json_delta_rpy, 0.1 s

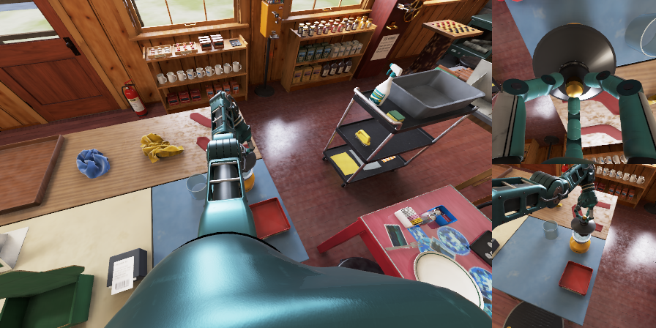R 604 -158 1081, 0 0 -100, 69 73 0, 33, tips 0 -25 152, 21 12 152, -22 12 153. Camera 99 -22 1710, 55 -18 -81, -31 -95 0

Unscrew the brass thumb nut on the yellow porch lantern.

{"arm": {"index": {"index_x": 0.9, "index_y": 1.1, "index_z": 0.3}}}
